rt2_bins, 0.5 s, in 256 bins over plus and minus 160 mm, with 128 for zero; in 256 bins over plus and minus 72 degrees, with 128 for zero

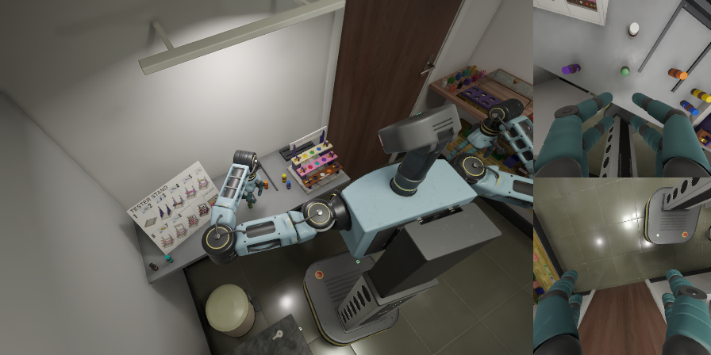R 193 -452 215, 0 1 -100, 2 100 1, 112, tips 19 -66 131, 19 66 131, -19 66 131, -19 -66 131. L 355 375 139, -1 0 -100, 64 -77 -1, 24, tips 18 20 131, 19 -20 131, -19 -20 131, -19 19 131. Base. Camera -241 421 1061, 58 -11 -81, -29 -95 -8

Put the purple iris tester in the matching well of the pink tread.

0 127 128 128 128 128 128 0 128 128 128 128 128 128 128 128 128 128 128 128 95 191 95 127 127 178 199 128 128 128 128 128 128 128 128 128 128 128 128 128 128 128
